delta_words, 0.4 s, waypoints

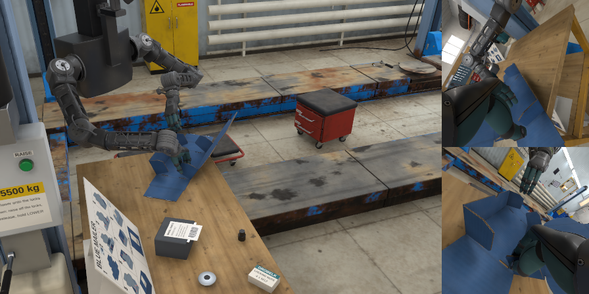R -161 1011 1526, 17 99 -4, 23 0 97, 0, tips 15 38 124, 20 50 125, 4 51 124, -12 52 121. L -200 944 1794, 36 93 -7, 22 -1 97, 51, tips 15 -14 125, 21 -80 125, 4 -80 125, -13 -81 122. Base. Camera 1879, 0 51 86, 100 -1 0

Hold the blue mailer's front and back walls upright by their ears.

R left 3 down 3 near 1 tipnear 1 cw 1 tipright 4t504527487i499480490m500493496r500498499 L right 4 down 22 near 5 tipaway 0 close 11t500495500i500505500m500505500r500505500 B500500500
